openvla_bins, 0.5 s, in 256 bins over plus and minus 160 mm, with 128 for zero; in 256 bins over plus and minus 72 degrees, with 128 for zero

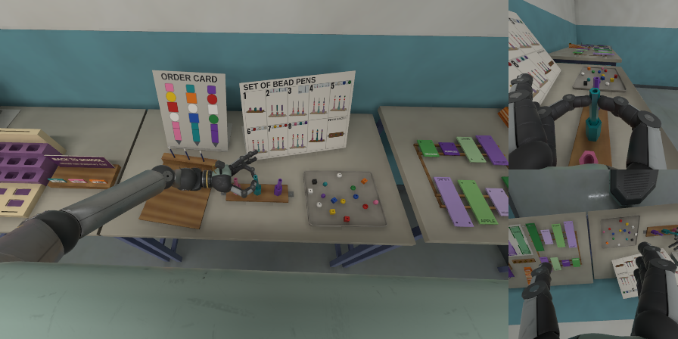R 512 -98 324, 0 52 85, -100 -3 2, 126, tips 0 -75 145, 23 74 147, 0 74 147, -23 74 147. L 8 30 744, 100 -1 7, 4 88 -48, 8, tips 0 15 129, 23 -91 138, 0 -10 130, -23 -91 138. Base. Head 2 59. Camera 763, 0 -52 -86

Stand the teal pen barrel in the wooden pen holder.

128 128 128 128 128 128 255 128 128 128 128 128 128 128 128 128 128 128 128 128 132 136 128 128 128 0 128 128 128 128 128 128 128 128 128 128 128 128 128 128 128 128 128
